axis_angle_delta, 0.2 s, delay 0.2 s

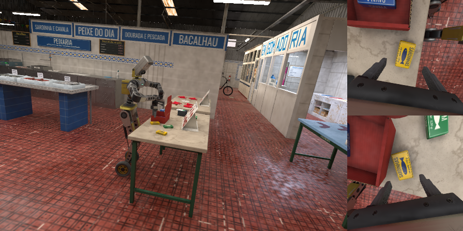R 330 -228 108, 0 0 -100, 43 -90 0, 74. L 322 191 108, 0 0 -100, -97 26 0, 95. Base. Camera 711 -2341 711, -7 96 -26, 99 10 10

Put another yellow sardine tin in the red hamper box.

right position: 0.0 0.0 -6.0; rotation: 0.00 0.00 1.00 0.5
left position: 0.0 0.0 -6.2; rotation: 0.03 -0.11 -0.99 0.9
base: 0.0 0.0 0.0
